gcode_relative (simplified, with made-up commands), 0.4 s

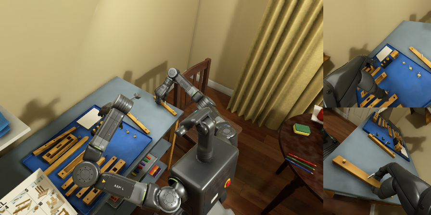R 608 -327 21, 0 1 -100, 5 100 1, 18, tips 16 29 124, 23 63 125, 9 62 125, -10 43 56, -22 41 51. L 529 124 255, 0 0 -100, -100 0 0, 96, tips 15 12 123, 21 -106 124, 4 -106 125, -13 -107 122, -28 -104 102. Base. Camera -127 543 1137, 45 -53 -72, -72 -69 7

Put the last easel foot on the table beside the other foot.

T1 G91 G1 X0.4 Y0.5 Z-3.4 A0.0 B0.0 C0.2 S3.0
